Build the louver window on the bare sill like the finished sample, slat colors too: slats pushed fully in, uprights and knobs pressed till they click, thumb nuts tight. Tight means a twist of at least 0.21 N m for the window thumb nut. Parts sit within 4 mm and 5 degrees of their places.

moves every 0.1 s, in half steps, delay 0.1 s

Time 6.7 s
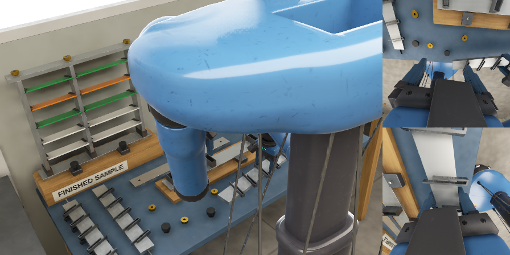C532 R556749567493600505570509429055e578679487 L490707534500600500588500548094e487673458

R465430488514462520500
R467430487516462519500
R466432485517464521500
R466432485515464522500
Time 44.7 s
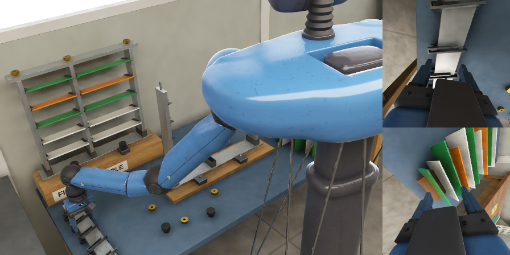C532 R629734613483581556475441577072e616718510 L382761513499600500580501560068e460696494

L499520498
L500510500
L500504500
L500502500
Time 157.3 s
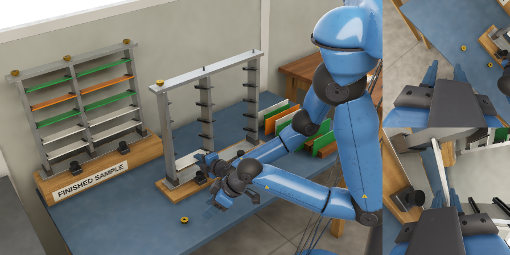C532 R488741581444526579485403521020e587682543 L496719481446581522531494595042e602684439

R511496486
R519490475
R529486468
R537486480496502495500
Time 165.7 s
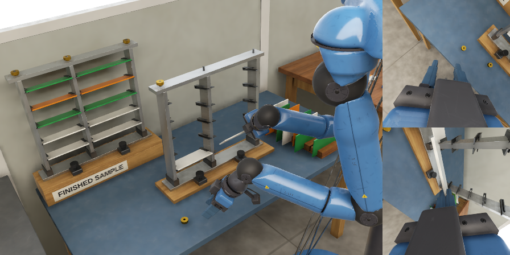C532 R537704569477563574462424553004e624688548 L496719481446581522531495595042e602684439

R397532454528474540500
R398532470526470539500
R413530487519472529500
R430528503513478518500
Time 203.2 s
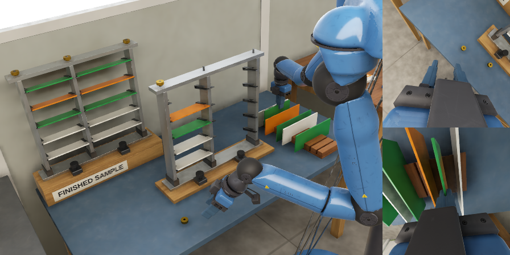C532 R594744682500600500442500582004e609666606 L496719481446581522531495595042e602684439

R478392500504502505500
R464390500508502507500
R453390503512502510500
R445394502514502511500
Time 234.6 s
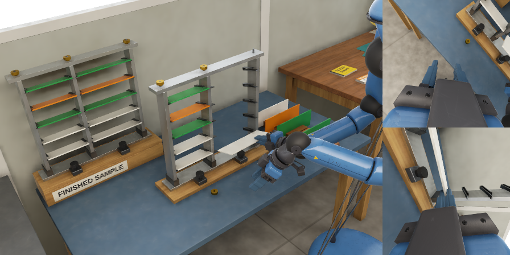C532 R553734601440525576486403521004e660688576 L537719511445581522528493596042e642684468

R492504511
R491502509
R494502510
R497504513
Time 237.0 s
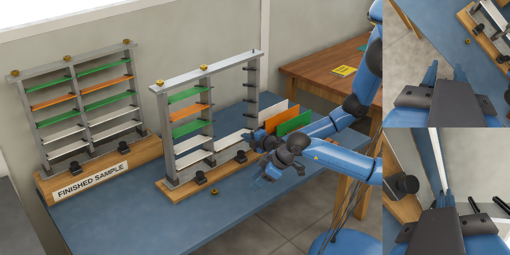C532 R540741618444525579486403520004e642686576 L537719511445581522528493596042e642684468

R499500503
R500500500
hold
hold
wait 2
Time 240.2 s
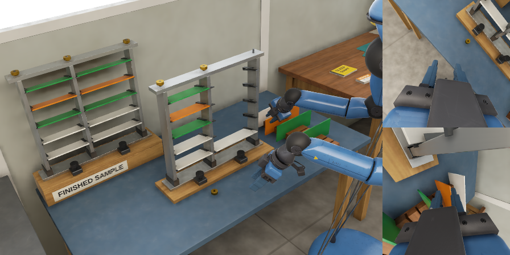C532 R576736648474578556457438566024e663688576 L537719511445581522528493596042e642684468

R537492602468502480500
R540490600466500481500
R539490599464498482500
R539490599463496480500
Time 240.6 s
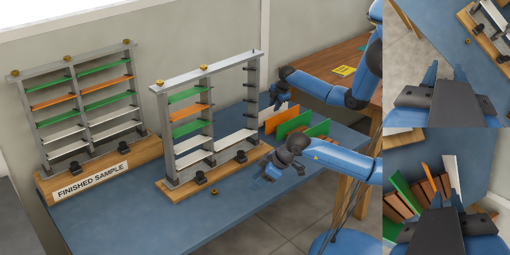C532 R584735671486593534450464579024e648686590 L537719511445581522528493596042e642684468

R540490594464494482500
R536492583465494484500
R531498563471496487500
R519506540482496491500
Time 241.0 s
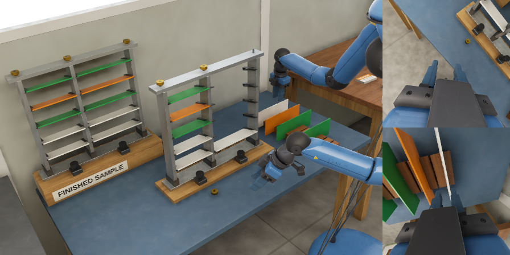C532 R592733691497600507444493582024e637676616 L537719511445581522528493596042e642684468

R511520519491498495500
R504532507
R500534500500500500500
R499522498
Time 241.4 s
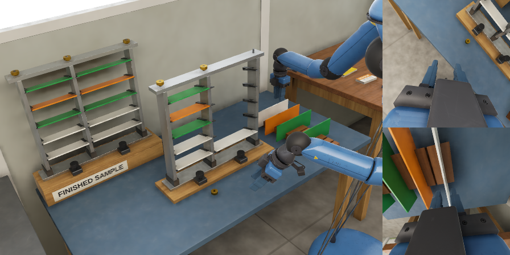C532 R595739695500600500443500582024e634669626 L537719511445581522528493596042e642684468

R500508500
hold
hold
R500508500
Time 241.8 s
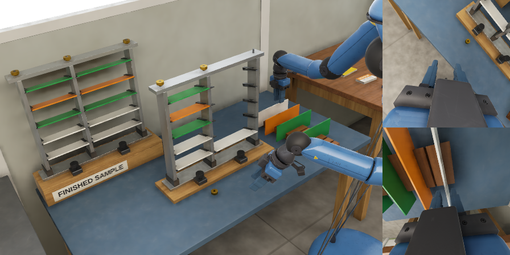C532 R595741694500600500442500582024e633669626 L537719511445581522528493596042e642684468

R499516498
R499524498
R500528500
R500526500
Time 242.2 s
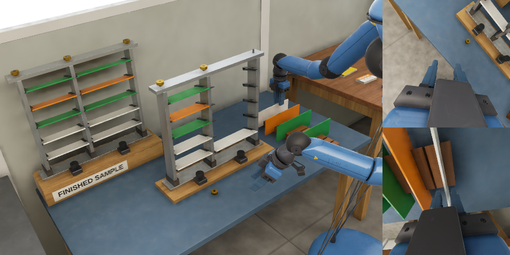C532 R594744694500600500443500582024e633668626 L537719511445581522528493596042e642684468

R500520500
R500512500
R500504500
hold
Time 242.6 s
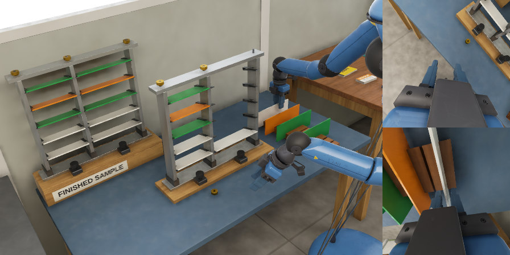C532 R594749694500600500443500582024e632667628 L537719511445581522528493596042e642684468

R500500500
R500500500500500500476
hold
hold
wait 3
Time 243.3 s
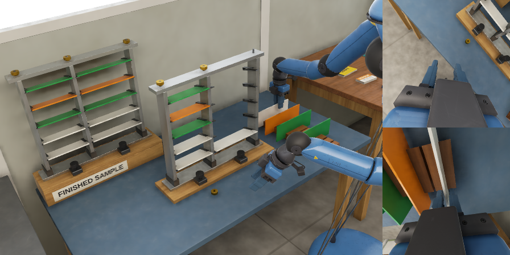C532 R594749694500600500443500582010e632667628 L537719511445581522528493596042e642684468

hold
hold
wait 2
R500490500
R500476500
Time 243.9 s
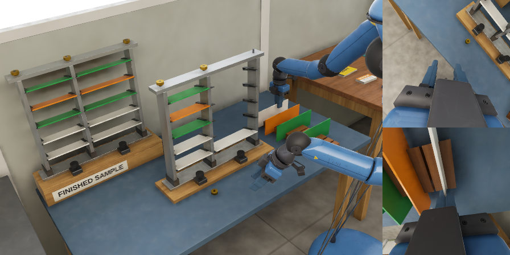C532 R594749694500600500442500582004e632667628 L537719511445581522528493596042e642684468

R500456500
R499444498501500502500
R496450491504500505500
R492466479508502507500
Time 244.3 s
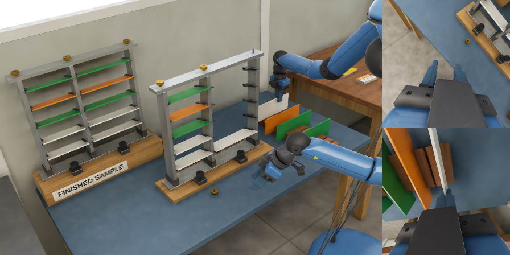C532 R594739694499600501442498582004e633669625 L537719511445581522528493596042e642684468

R490470467515502513500
R492468457521500516500
R500462446528498517500
R510456439536498518500
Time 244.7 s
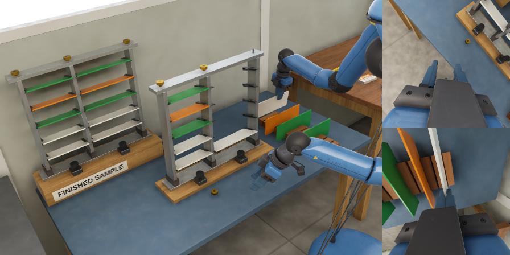C532 R592733688491599512444485581004e639678612 L537719511445581522528493596042e642684468

R524452430543496515500
R535452421547496510500
R538460410546494507500
R536470400543490506500
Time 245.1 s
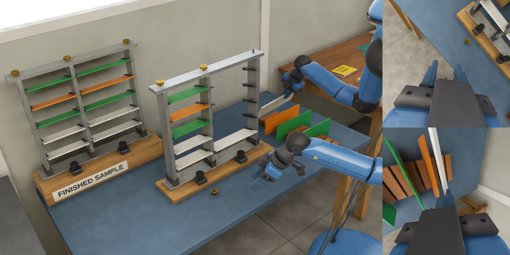C532 R598722670480587546445451568004e655688585 L537719511445581522528493596042e642684468

R521480394535488507500
R505486388526486512500
R488486385517482516500
R473482386511480519500
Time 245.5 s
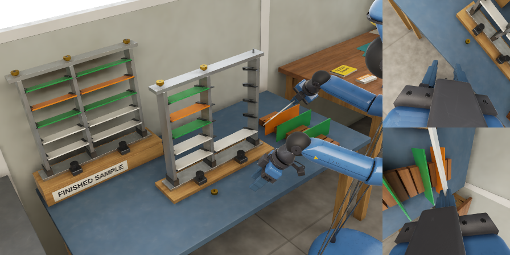C532 R602717645469572563444433549004e679685561 L537719511445581522528493596042e642684468

R453480394510482520500
R435478403508484521500
R418480415510488520500
R406484426512494521500
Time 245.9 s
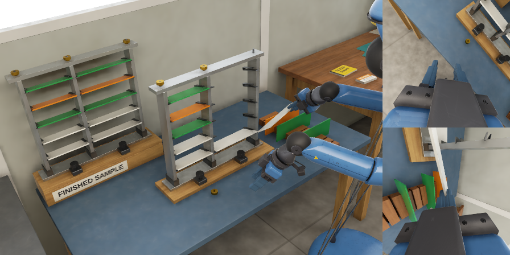C532 R593713625454562563448423538004e697681567 L537719511445581522528493596042e642684468

R399490429513500522500
R401492430516504523500
R409496429516508528500
R421502430514510533500
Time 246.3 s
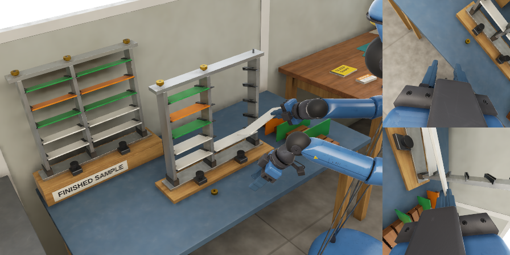C532 R569710607444543571464411527004e683686580 L537719511445581522528493596042e642684468

R441512444511506530500
R459520467505502524500
R470520497503500514500
R475516521500500504500
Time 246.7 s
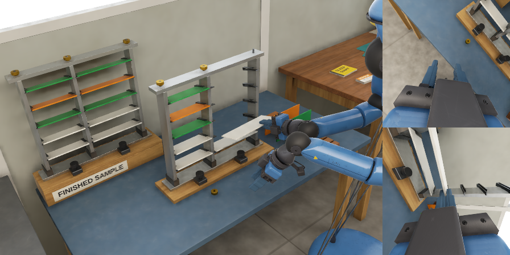C532 R557713597440527576483404521004e668688579 L537719511445581522528493596042e642684468

R484510521
R494504510
hold
hold
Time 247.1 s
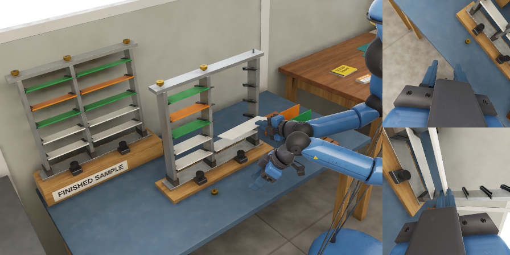C532 R553715601440526576485403521004e665688578 L537719511445581522528493596042e642684468

R497500504501500502500
R495502507
R492502511499500503500
R490502512
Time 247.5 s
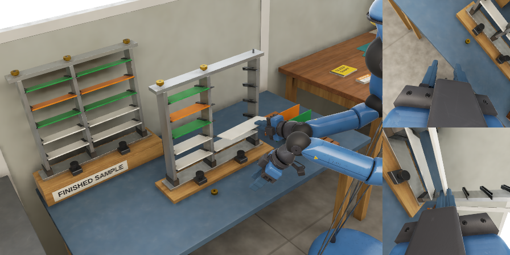C532 R552716602440525576486403521004e664688578 L537719511445581522528493596042e642684468

R492504511
R495504509
R496504511
R497504513
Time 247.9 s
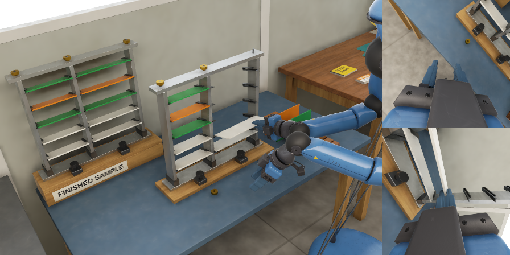C532 R551717604440525575486403522004e663688577 L537719511445581522528493596042e642684468

R495504513
R489506514500502500500
R484508517502504499500
R481508520502506499500
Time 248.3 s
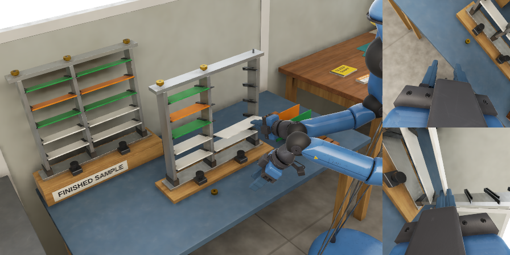C532 R549718607440525576486403521004e662688577 L537719511445581522528493596042e642684468

R478508524501506497500
R477508525499506498500
R477508527
R481508525
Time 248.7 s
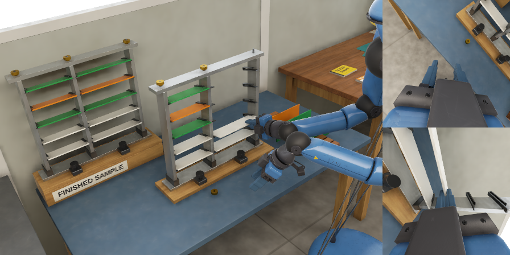C532 R544720613444526579486403521004e655688576 L537719511445581522528493596042e642684468

R486506520
R488504517
R491504513
R493502508
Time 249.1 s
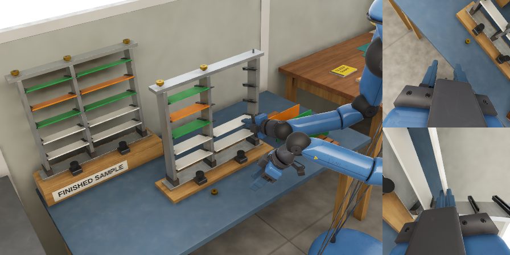C532 R541722618444526579486403521004e651688576 L537719511445581522528493596042e642684468

R496502506
R496502506501500502500
hold
hold
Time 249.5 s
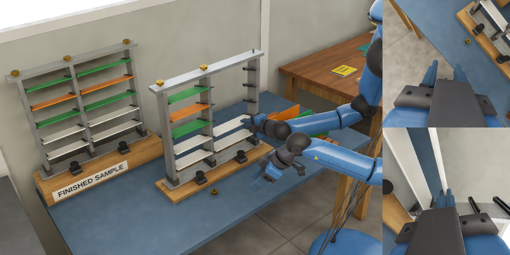C532 R540722618444525579486403521004e650688576 L537719510445581522528493596042e642684468

hold
R499500503
R501500502500500500516
hold
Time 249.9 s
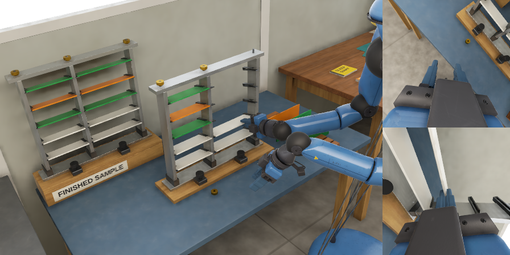C532 R540722618444525579486403521004e650688576 L537719510445581522528493596042e642684468

hold
hold
R501498497
R506496490
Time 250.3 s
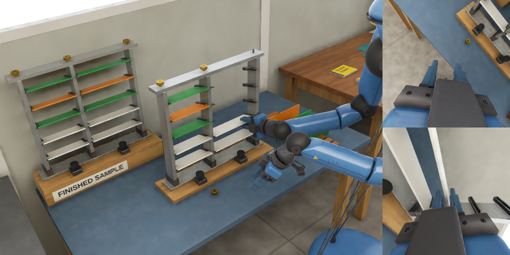C532 R540722618444525579486403521020e650688576 L537719511445581522528493596042e642684468

R514494480
R523490469
R534488465497502499500
R549496482488504490500
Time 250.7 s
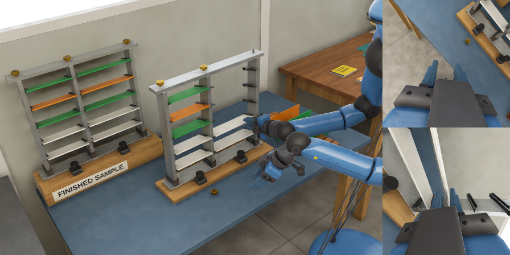C532 R544720613444526579486403521020e653688576 L537719511445581522528493596042e642684468

R565506506478506482500
R585512527469506473500
R598516541462504468504
R605514546456504466500
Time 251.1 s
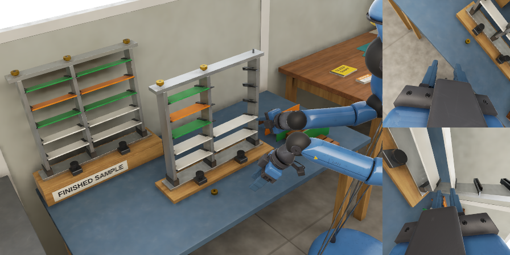C532 R557722614452545575474411537020e665688577 L537719511445581522528493596042e642684468

R611514548456506466500
R614516546459504467500
R613516545460504468500
R614516542461504470500
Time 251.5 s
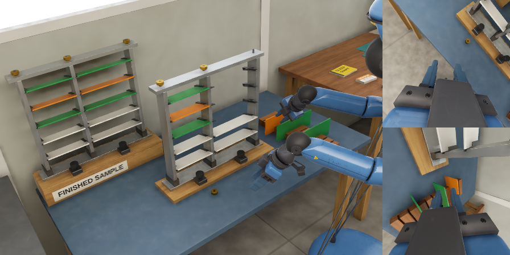C532 R582725625469577556456436563024e677687573 L537719511445581522528493596042e642684468

R614518542460504473500
R613516540461502475500
R612514538462498476500
R610516533463496480500
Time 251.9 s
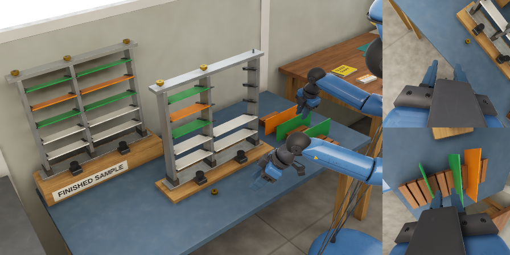C532 R610729634489596526446472579024e675687565 L537719511445581522528493596042e642684468

R604520529465498484500
R582526522474500488500
R557532512482500491500
R531540505490500494500
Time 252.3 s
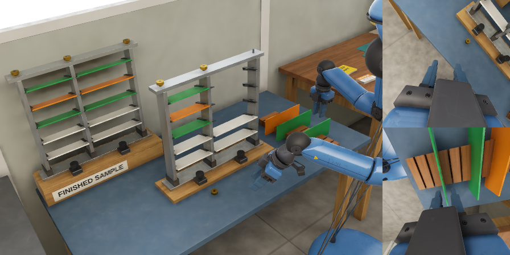C532 R630733640497600503443496582024e666688566 L537719511445581522528493596042e642684468

R512544501
R503532501
R500516500
hold
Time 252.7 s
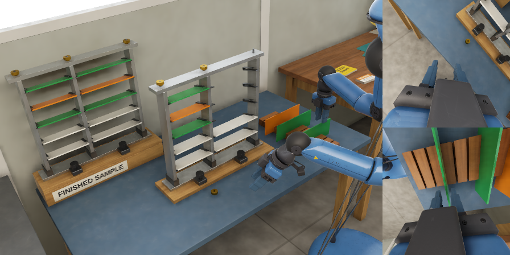C532 R633741640499600500442499582024e665688567 L537719511445581522528493596042e642684468

hold
hold
R500508500
R500516500
R498524501499500498500
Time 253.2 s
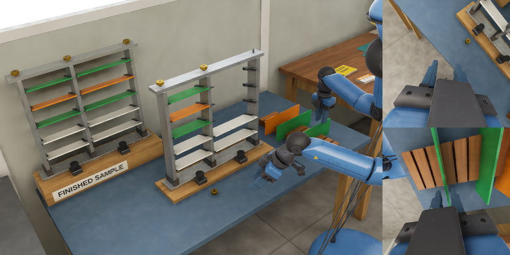C532 R633742640499600500443499582024e666688567 L537719511445581522528493596042e642684468

R498528501
R500526500
R500520500
R500510500
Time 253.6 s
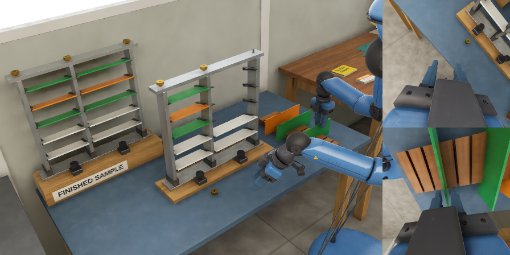C532 R632748640500600500443500582024e665688567 L537719511445581522528493596042e642684468

R500504500
hold
hold
R500500500500500500476
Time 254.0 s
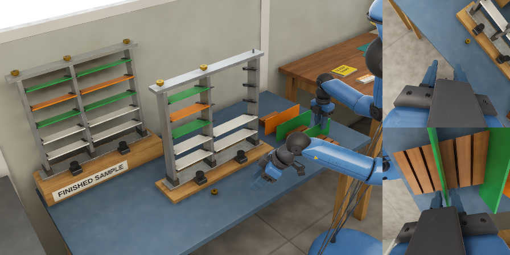C532 R632750640500600500443500582024e665688567 L537719511445581522528493596042e642684468

hold
hold
hold
hold
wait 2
